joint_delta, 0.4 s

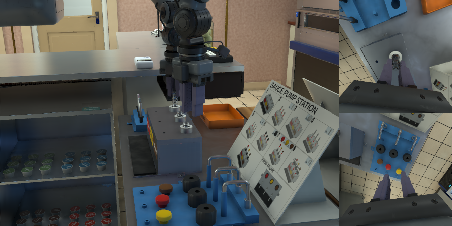R joints 97 68 -110 111 -77 -2 -77, 415 -384 274, 0 0 -100, 49 -87 0, 29. L joints 90 20 -118 95 -63 -2 44, 455 103 184, 0 0 -100, 86 -51 -1, 20. Torso joints 579. Base. Camera 217 -1286 561, 15 94 -31, 99 -16 -2

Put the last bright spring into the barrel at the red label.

L465480472458540486481516 B500500500
